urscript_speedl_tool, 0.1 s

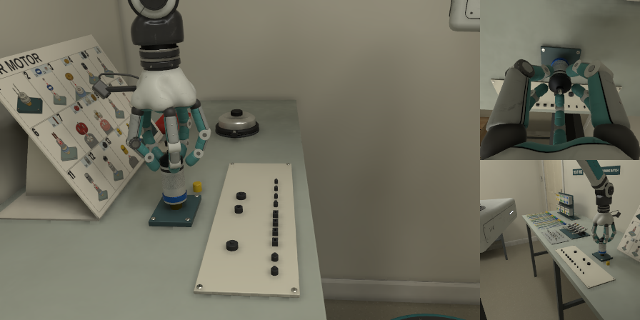R -122 258 627, 1 100 0, 82 0 57, 44, tips 0 -30 147, 28 -9 146, 17 24 146, -18 24 147, -28 -9 146. Camera 1212, -1 39 92, 100 3 0

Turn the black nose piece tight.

speedl(in_tool([-0.001, -0.008, 0.001, -0.02, 0.01, -1.99]), a=5)
rq_move(182)
set_thumb([0.000, 0.000, 0.000])
set_index([0.000, 0.000, 0.000])
set_middle([0.000, 0.000, 0.000])
set_ring([0.000, 0.000, 0.000])
set_little([0.000, 0.000, 0.000])
